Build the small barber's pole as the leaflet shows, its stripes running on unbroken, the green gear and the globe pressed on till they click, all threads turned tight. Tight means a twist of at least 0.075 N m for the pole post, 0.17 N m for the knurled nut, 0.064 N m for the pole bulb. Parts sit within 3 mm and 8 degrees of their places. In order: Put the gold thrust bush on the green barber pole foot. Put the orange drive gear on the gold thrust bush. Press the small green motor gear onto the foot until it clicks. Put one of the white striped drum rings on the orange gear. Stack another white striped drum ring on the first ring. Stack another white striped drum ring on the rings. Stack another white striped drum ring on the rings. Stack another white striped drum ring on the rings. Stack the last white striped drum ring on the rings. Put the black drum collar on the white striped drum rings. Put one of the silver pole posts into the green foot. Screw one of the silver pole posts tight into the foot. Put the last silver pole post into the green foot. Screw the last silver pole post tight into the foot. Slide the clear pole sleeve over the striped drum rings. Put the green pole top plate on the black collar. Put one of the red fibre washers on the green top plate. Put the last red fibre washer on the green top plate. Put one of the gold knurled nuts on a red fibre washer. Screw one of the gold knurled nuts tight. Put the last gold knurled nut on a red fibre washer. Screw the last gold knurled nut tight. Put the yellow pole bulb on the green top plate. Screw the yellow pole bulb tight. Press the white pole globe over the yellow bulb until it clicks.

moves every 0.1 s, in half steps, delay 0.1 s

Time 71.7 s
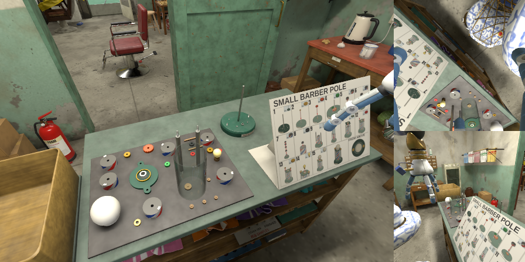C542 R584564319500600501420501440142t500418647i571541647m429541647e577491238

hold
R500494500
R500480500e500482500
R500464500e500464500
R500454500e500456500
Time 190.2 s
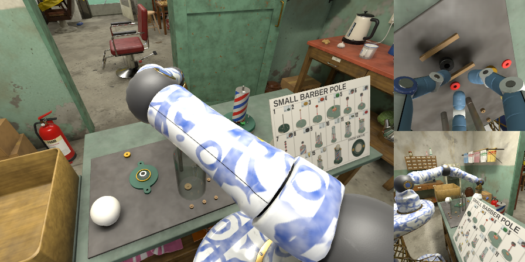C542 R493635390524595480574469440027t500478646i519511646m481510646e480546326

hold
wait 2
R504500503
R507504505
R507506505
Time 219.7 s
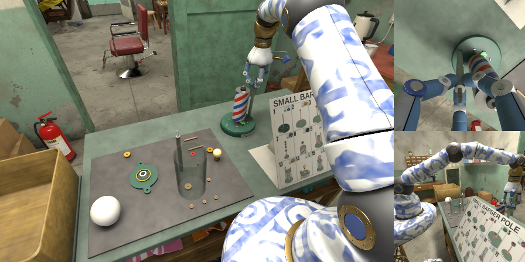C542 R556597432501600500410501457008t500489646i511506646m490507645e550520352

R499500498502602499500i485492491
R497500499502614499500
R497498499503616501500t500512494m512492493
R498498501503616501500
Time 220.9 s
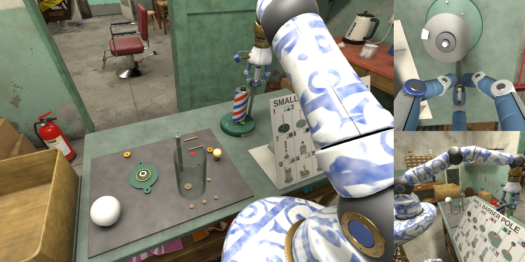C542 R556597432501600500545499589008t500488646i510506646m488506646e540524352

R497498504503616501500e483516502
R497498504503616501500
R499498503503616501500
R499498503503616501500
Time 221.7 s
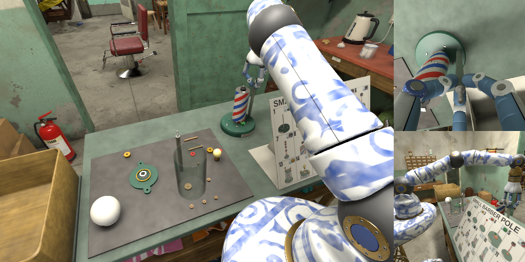C542 R556597432501600500581499442008t500490646i510507646m489508646e536529353

R501498502504616500500e488512502
R501498502502614499500
R501496502502606499500
R501498502502566499500
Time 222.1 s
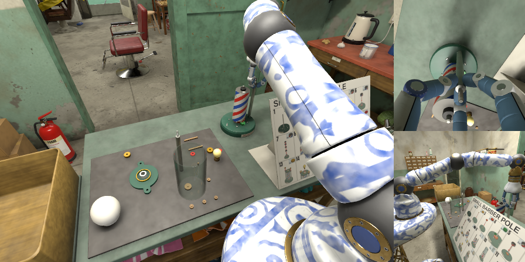C542 R556597432501600500509500400008t500490646i511507647m489508646e534532354

R498498501502524499500
hold
hold
R500498500500496500500t500507496i488494494m509492494
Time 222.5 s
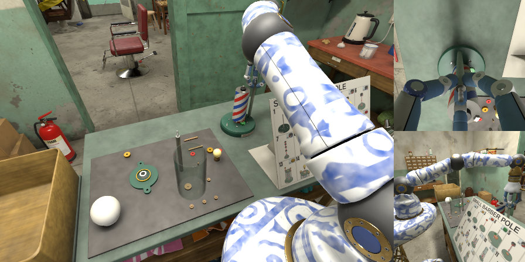C542 R556597432502600500488500401008t500490646i511506647m490508646e533532354

R499498498500492500500t500503499i496498498m503497498
R499498498500488500500t500499500i501500500m500501500
R499498498500480500500t500499500i501501500m499501500
R499498498498444501500t500499500i501501500m499501500
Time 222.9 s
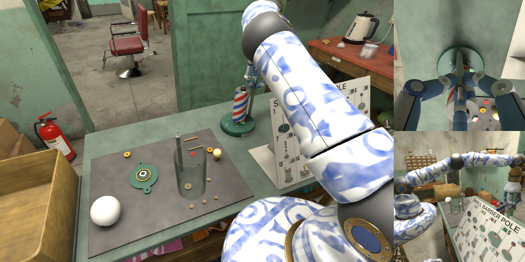C542 R556597432502600500495500400011t500488647i513507647m489508647e533531353

R499500498498408501500t500498499i502501499m498501499
R500500500497388499500t500497499i503501499m497502500e505492497
R500500500497386499500i503501499m498501500
R500500500497386499500t500497500i502501500
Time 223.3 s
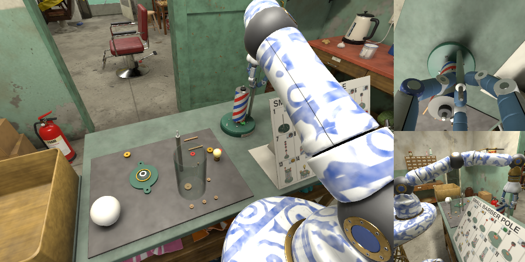C542 R555597432502600500559499419016t500485646i515508646m487510646e535529353

R502500499498386501500m499500500
R501498497498386501500e505490497
R500500500498384501500m498499500
R500500500497386499500i499500500
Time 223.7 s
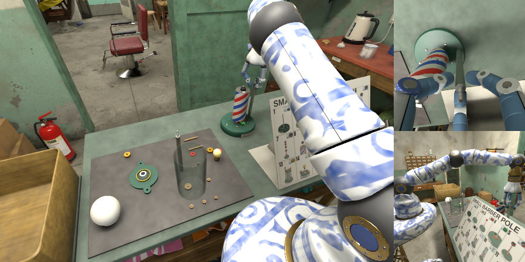C542 R556597432501600500600499491019t500483646i516509646m486510646e537527353

R502500499499386498500
R499498498498386501500t500499501
R500500500498388501500
R503500501498386501500
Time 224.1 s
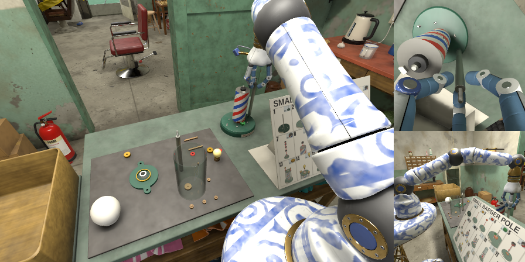C542 R555597432501600501572499569019t500482646i515509646m484509646e540524352

R500500500497386499500e509496500
R500498500497386499500
R500500500497384499500
R502500499498386501500
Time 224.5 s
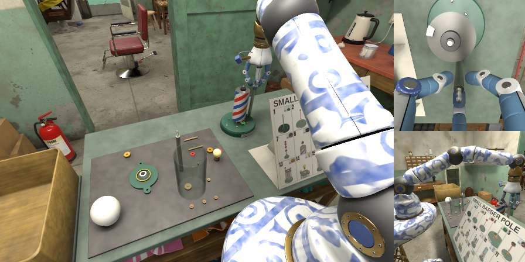C542 R556597432501600500494500600020t500482647i515509646m484509646e542522352

R500500500498388501500
R500500500497386499500
R500500500497384499500
R498500501498386501500e509498500
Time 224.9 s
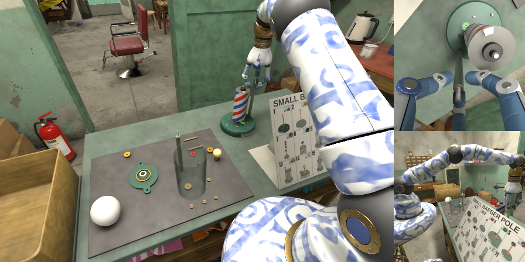C542 R556597432501600500422501562020t500482647i515509646m484509646e546521352

R500500500498386501500
R500500500498386501500
R501498502498386501500
R500498500497384499500
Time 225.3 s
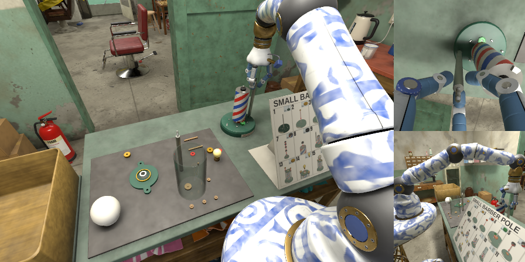C542 R556597432501600500402501481020t500482647i515509646m484509646e550521352

R498500501499386498500
R498500501498386501500
R500500500498394501500
R500500500500434500500
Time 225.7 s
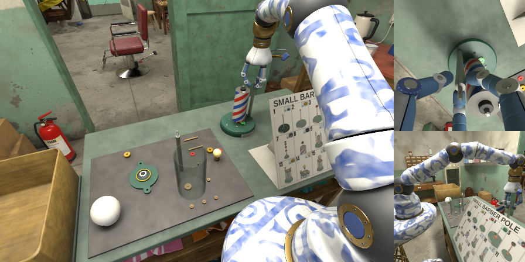C542 R556597432501600500449501414020t500482647i515509646m484509646e553520352

R499500498500476500500
hold
hold
R500500500500506500500t500503500i498499500m502499500
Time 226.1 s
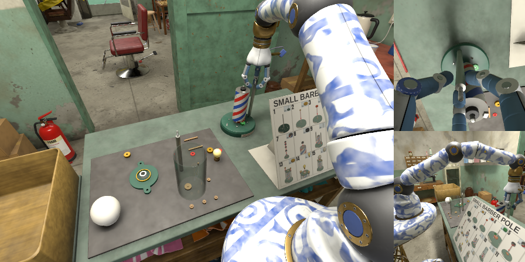C542 R556597432501600500467501406020t500482647i515509646m484509646e554520352

R502500499500514500500t500506500i496497500m504498500
R502500499500532500500
R500498500502552499500t500505500i496497500m504498500
R500498500502580499500t500502499i499499499m501500500e481502499
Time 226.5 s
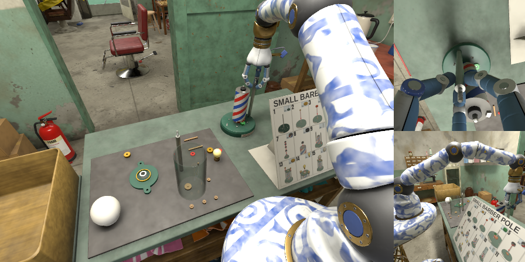C542 R556597432501600500451501413012t500487647i513507647m487507646e553520352

R499500498503606501500t500506497i493497496m505497497
R499500498503616501500t500510494i487494492m511494493
R499498498502616499500t500512493i484493491m513492492
R499498498500620500500
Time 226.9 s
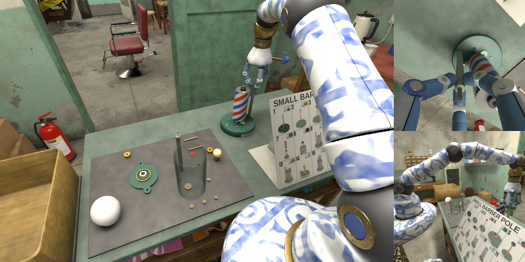C542 R556597432501600500404501471009t500488646i512506646m489506645e549520352

R499498498503618501500m512493493
R499496498503618501500
R499496498502618499500m512494493
R497496499502618499500e479508502
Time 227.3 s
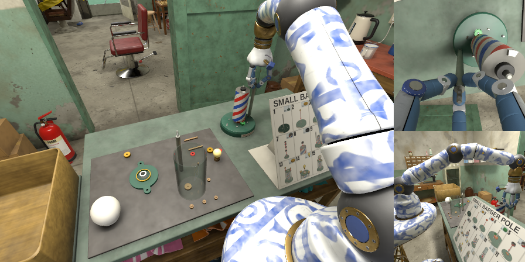C542 R556597432501600500417501556008t500488646i511506646m489506645e546521352

R499496498503620501500
R499496498503620501500
R497496499503618501500
R498496501503618501500
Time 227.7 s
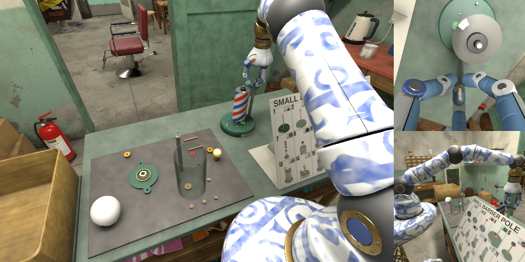C542 R556598432501600500492500600008t500488646i510507646m489506645e542522352

R498496501503618501500e480512501
R498496501502618499500
R500496500502618499500
R500496500503618501500
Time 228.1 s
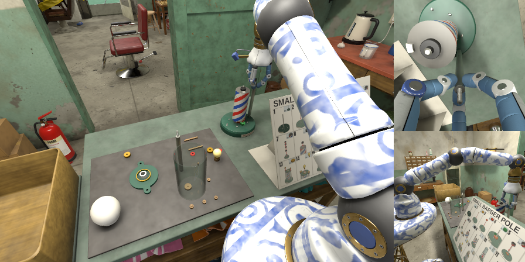C542 R556598432501600500572499570008t500488646i510507646m489506645e538525352

R500496500503618501500i488492493m514494493
R500494500503620501500
R500494500502618499500
R500496500502618499500e485514501
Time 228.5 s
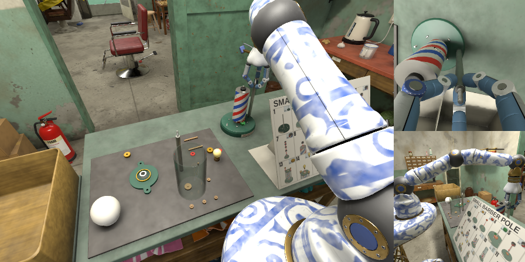C542 R556598432501600500599499489008t500489646i511507646m489507646e536527353

R500496500503618501500t500510495i486492491m513493492
R500496500503620501500
R500496500502618499500
R500496500502618499500
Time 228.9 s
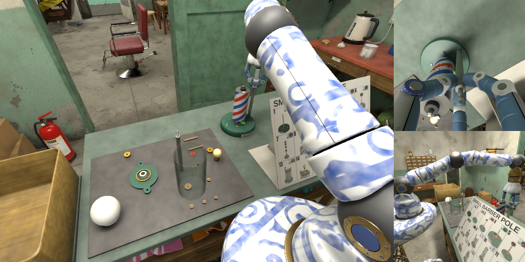C542 R556598432501600500554500416008t500489646i511507646m489507646e534530353

R499494498503610501500e489512501
R499494498503568501500
R499496498500526500500
hold
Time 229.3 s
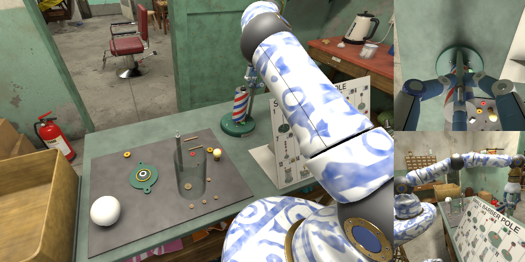C542 R556598432501600500493501400008t500489646i511506646m490507646e532532353

hold
Rt500506497i490495494m508496495
hold
R500494500500498500500t500503499i495497498m504498498
R500494500500494500500t500501500i499500500m501500500
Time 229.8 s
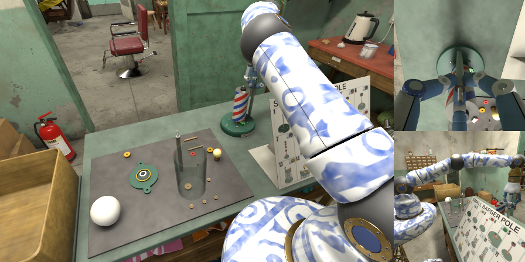C542 R556598432501600500493500400009t500488646i512507646m489507646e533532354

R500496500500492500500t500499500i501500500m499500500
R500498500500488500500t500499499i501500499m499501499
R500500500500464500500t500498499i501501499m498501499
R500500500499424498500t500497500i502501500m498501500
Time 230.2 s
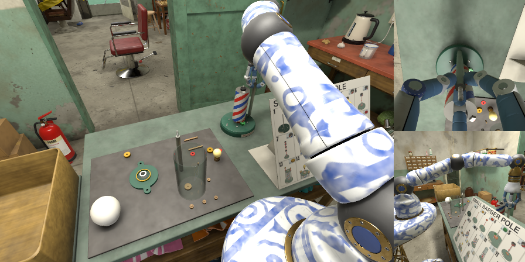C542 R556597432501600500502500400012t500487646i513508647m488508646e533531353

R499500498497398499500i502501499
R499500498497388499500i501500500
R502498499498384501500t500498500i501500500
R502500499498386501500m499500500e506492499
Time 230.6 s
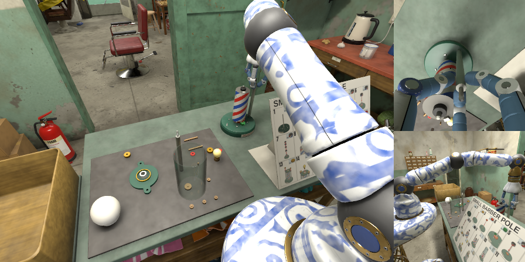C542 R555597432502600500570499429016t500484646i515508646m486508646e535528353

R500500500497388499500m498501500
R499500498499386498500m498501500
R500498500498386501500m499500501
R502500499498388501500i500501500m499500501
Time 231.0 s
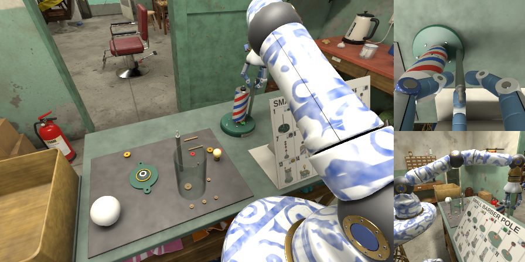C542 R556597432502600501600498496019t500483646i515508646m485509646e536527353

R500500500498384501500
R499500498497384499500
R500498500497386499500e509498500
R500498500498386501500
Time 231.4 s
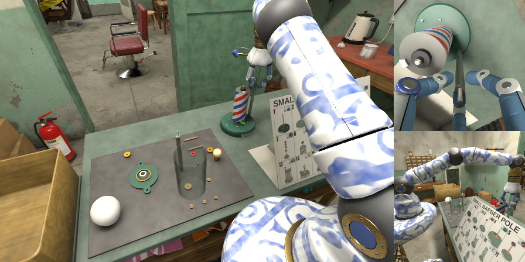C542 R556597432501600500561499579019t500483646i515509646m484509647e540524352

R500500500498386501500
R502500499497386499500
R502500499497386499500
R500500500498386501500
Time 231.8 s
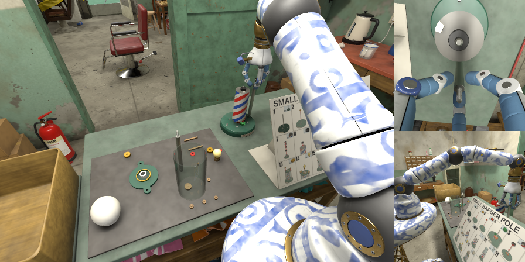C542 R556597432501600500481500598019t500483646i515509646m484509647e543522352

R500500500498386501500
R500500500498386501500
R500500500497386499500e508498498
R500500500499386498500
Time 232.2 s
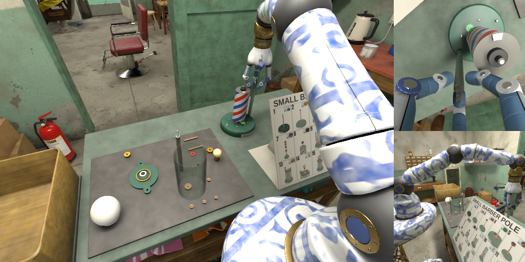C542 R556597432501600500413501550019t500483646i515509646m484509647e546521352

R498500501498386501500
R500498500498386501500
R502500499498388501500
R498500501497386499500
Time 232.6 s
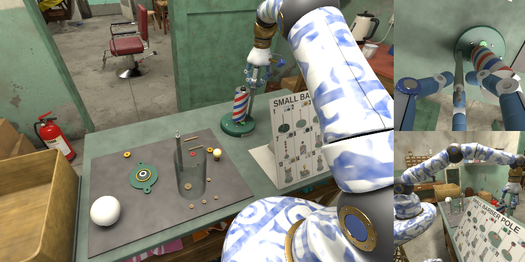C542 R556597432501600500405501468019t500483646i515509646m484509647e550520352

R498500501497386499500
R500500500498384501500
R500500500498410501500
R500500500500458500500
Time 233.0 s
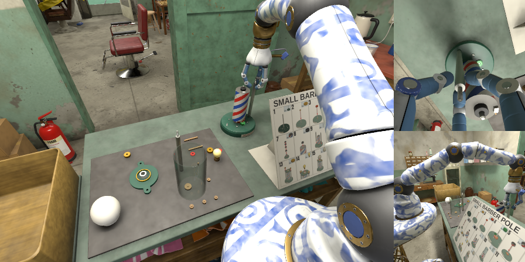C542 R556597432501600500461500408019t500483646i515509646m484509647e554520352

hold
hold
R500498500
hold
